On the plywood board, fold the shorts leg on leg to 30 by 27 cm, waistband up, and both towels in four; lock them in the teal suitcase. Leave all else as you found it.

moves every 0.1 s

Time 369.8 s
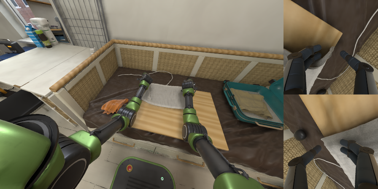C549 R605665416516588545443546432048t500467645i512532646m488532647e570632294 L510665439506588548482454587048t500533645i512468646m488468646e476630317 E514548

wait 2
L500499499
Rt500504500i500496500m500496500 L499499499t500496500i500504500m500504500
R500497499t500505500m500495500 L496499500t500495500i500505500m500505500
R500495499500500499500t500505500i500496500m500495500 L491499501500500501500i500505500
R500493499t500504499m500497499 L487498502t500497500i500502500m500502500
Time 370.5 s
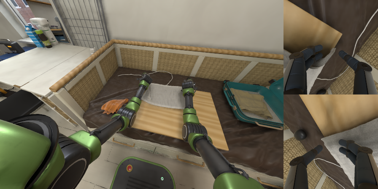C549 R605665416517588545443546432040t500471646i512528646m488528647e570632294 L509665439506588548482454587040t500529645i512472647m488472646e476631317 E514548

R500491499499500499500t500512497i500491499m500491498 L485498502t500489497i500509498m500508498
R500490498t500503499i500498500m500497499 L484497502t500497500i500503500m500503500
R500488497t500498501i500500501m500501501 L484497501499499501500t500501501i500500501m500500501
R499488497499500500500i500503501 L484496501i500497501
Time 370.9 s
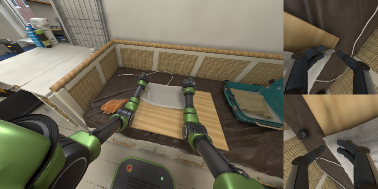C549 R606662415517588545444546431031t500476644i512524646m488524646e570632294 L504665440505588548482454587032t500524645i512476646m488475646e474631317 E514548

R499487497 L486496500
R499485496498500500500m500501500 L488495499m500499500
R499483495 L489494497499500501500t500501500
R499480492497500500500 L490487494497499501500
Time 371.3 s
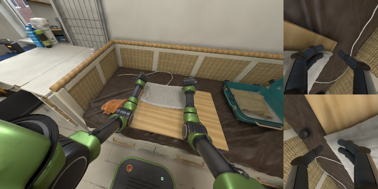C549 R605658414517588543444545431036t500473646i512526647m488526647e570631294 L500663440504588547482455587036t500527646i512474647m488474647e472632317 E514548

R498477489496500500500 L491479490496499501500
R497474484495500501500 L491470485495499501500
R495472480495499501500 L490464481495500501500
R494474476495499501500 L490463477495500501500
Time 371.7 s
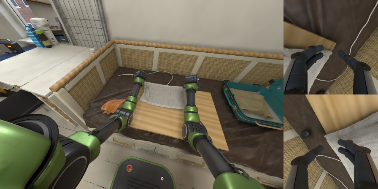C549 R605650410517590539444541429036t500473646i512526647m488526646e570631294 L497656436503590543481459589037t500528646i512474647m488473647e471633316 E514548

R494476473495499501500 L491465474495500501500
R494481470494500502500 L493471470494500501500
R493484467493500503500 L495476466492500501500
R492487463492500503500 L497480461491500501500
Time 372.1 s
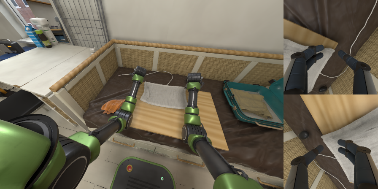C549 R603644401515593534443536426036t500473646i512526647m488526646e569634292 L495646427502593537482464591037t500528646i512474647m488473647e471634315 E514548

R491488459491500504500 L498483456490500501500
R491489456491500504500 L500485453490499501500
R490490455491501504500 L501487451490499501500
R490493456491500503500 L502490453491500501500
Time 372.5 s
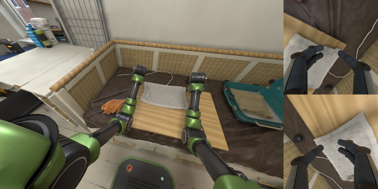C549 R600640388511596525442527423036t500473646i512526647m488527646e569637288 L494641413501596527482473595037t500528646i512474647m488473647e471637312 E514548

R491495459491500503500 L503493456491500501500
R491498463491500503500 L504496462491500501500
R492499467492501503500 L505498467491499501500
R493503470493501503500 L505502472492499501500
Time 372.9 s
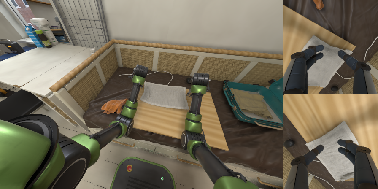C549 R597639375508598516441518421036t500473646i512526647m488527646e568640285 L496639400500598518482482597037t500528646i512474647m488473647e473639309 E514548

R493505473493501503500 L505505474493499500500
R494508476494501503500 L505508477494499500500
R495509478494501503500 L505509479494499500500
R495511480495500502500 L506510482494500500500
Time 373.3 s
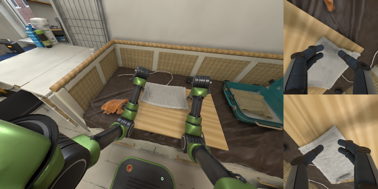C549 R595641368506599510440511421036t500473646i512526647m488527646e568642282 L497641393500599512481488597037t500528646i512474647m488473647e473641306 E514548

R496511482495500502500 L506511484494500500500
R496511484495500502500 L506512486495500500500
R497511487 L505512488496499501500
R498507491497501501500 L504508492
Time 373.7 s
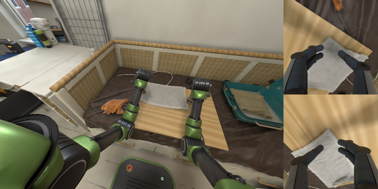C549 R594646362503600504440505420036t500473646i512526647m488527646e568645279 L499646387499600505481495598037t500528646i512474647m488473647e474642304 E514548

L502504496498500500500
R499501498
R499500499
L499499499500500500500
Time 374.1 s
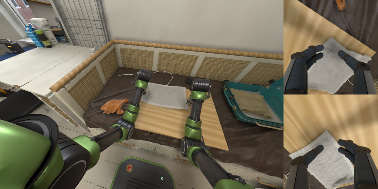C549 R593647361503600503439504421036t500473646i512526647m488527646e567645279 L500647386499600503481497598037t500528646i512474647m488473647e474642304 E514548

hold
R500502500500499500500 L500502499500501500500
R501508500500497500500 L501508499500503500500
R502515501500496500500 L501515499500505500500
R503521502500495500500 L501521499500507500500
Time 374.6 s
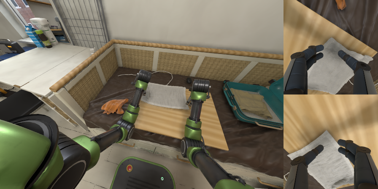C549 R594649361503600502441504420036t500473646i512526647m488527646e567646278 L500649386499600503483497598037t500528646i512474647m488473647e473643303 E514548

R503525502501494500500 L502525499500509500500
R503528503501493500500 L502528499501510500500
R503530503501492500500 L502530499501510500500
R503531503500492500500 L502531499500510500500
